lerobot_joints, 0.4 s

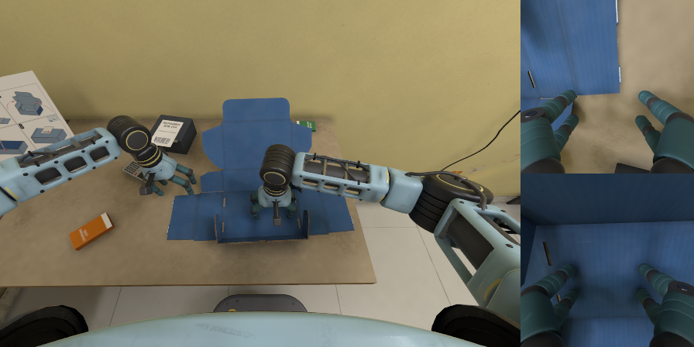R joints 56 25 -83 102 58 -89 -16, 388 -35 17, 0 0 -100, -3 100 0, 78, tips 19 -47 131, 19 47 131, -19 47 131, -19 -47 131. L joints 60 60 -78 101 80 -74 -53, 451 251 41, -1 -15 -99, 5 99 -15, 78, tips 19 47 131, 19 -47 131, -19 -47 131, -19 47 131. Torso joints 672. Base. Head 0 56. Camera 122 3 600, 56 0 -83, 0 -100 0
{"right_j1.pos": 55.9, "right_j2.pos": 24.8, "right_j3.pos": -82.7, "right_j4.pos": 102.0, "right_j5.pos": 58.3, "right_j6.pos": -88.8, "right_j7.pos": -16.1, "right_grip.pos": 70, "right_thumb_x.pos": 18.6, "right_thumb_y.pos": -47.3, "right_thumb_z.pos": 131.1, "right_index_x.pos": 18.6, "right_index_y.pos": 46.7, "right_index_z.pos": 131.0, "right_middle_x.pos": -18.6, "right_middle_y.pos": 47.2, "right_middle_z.pos": 131.1, "right_ring_x.pos": -18.6, "right_ring_y.pos": -47.1, "right_ring_z.pos": 131.1, "left_j1.pos": 60.3, "left_j2.pos": 59.7, "left_j3.pos": -78.2, "left_j4.pos": 101.3, "left_j5.pos": 79.7, "left_j6.pos": -74.3, "left_j7.pos": -52.9, "left_grip.pos": 70, "left_thumb_x.pos": 18.6, "left_thumb_y.pos": 46.8, "left_thumb_z.pos": 130.9, "left_index_x.pos": 18.6, "left_index_y.pos": -47.4, "left_index_z.pos": 131.0, "left_middle_x.pos": -18.6, "left_middle_y.pos": -47.1, "left_middle_z.pos": 130.9, "left_ring_x.pos": -18.6, "left_ring_y.pos": 46.8, "left_ring_z.pos": 130.9, "t1.pos": 672.1, "forward.pos": 0.0, "left.pos": 0.0, "turn_left.pos": 0.0, "pan.pos": -0.1, "tilt.pos": 55.9}

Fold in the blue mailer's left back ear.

{"right_j1.pos": 55.2, "right_j2.pos": 24.9, "right_j3.pos": -83.4, "right_j4.pos": 101.5, "right_j5.pos": 57.5, "right_j6.pos": -87.7, "right_j7.pos": -16.3, "right_grip.pos": 70, "right_thumb_x.pos": 18.6, "right_thumb_y.pos": -48.7, "right_thumb_z.pos": 131.2, "right_index_x.pos": 18.6, "right_index_y.pos": 46.3, "right_index_z.pos": 132.0, "right_middle_x.pos": -18.6, "right_middle_y.pos": 47.0, "right_middle_z.pos": 131.5, "right_ring_x.pos": -18.6, "right_ring_y.pos": -49.5, "right_ring_z.pos": 131.2, "left_j1.pos": 62.6, "left_j2.pos": 51.8, "left_j3.pos": -77.0, "left_j4.pos": 88.2, "left_j5.pos": 80.4, "left_j6.pos": -76.4, "left_j7.pos": -59.4, "left_grip.pos": 70, "left_thumb_x.pos": 18.6, "left_thumb_y.pos": 46.8, "left_thumb_z.pos": 131.0, "left_index_x.pos": 18.6, "left_index_y.pos": -47.1, "left_index_z.pos": 131.1, "left_middle_x.pos": -18.6, "left_middle_y.pos": -47.1, "left_middle_z.pos": 130.5, "left_ring_x.pos": -18.6, "left_ring_y.pos": 47.0, "left_ring_z.pos": 130.6, "t1.pos": 671.3, "forward.pos": 0.0, "left.pos": 0.0, "turn_left.pos": 0.0, "pan.pos": -0.2, "tilt.pos": 55.9}
